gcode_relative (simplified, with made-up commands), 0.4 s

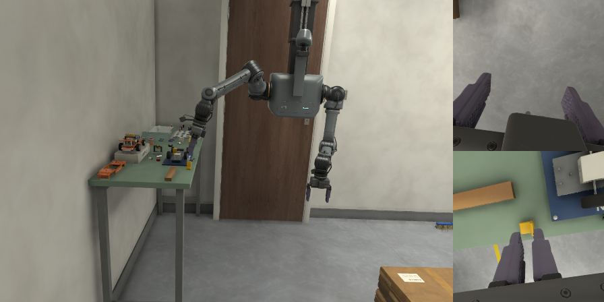R 562 -578 949, 11 -27 -96, -99 -7 -10, 15. L 451 108 683, 0 0 -100, 0 -100 0, 94. Base. Camera 2021 -332 1325, -97 -4 -25, -6 100 5

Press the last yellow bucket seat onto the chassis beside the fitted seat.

T1 G91 G1 X0.7 Y-5.8 Z-6.8 A13.6 B-0.4 C1.3 S15.3
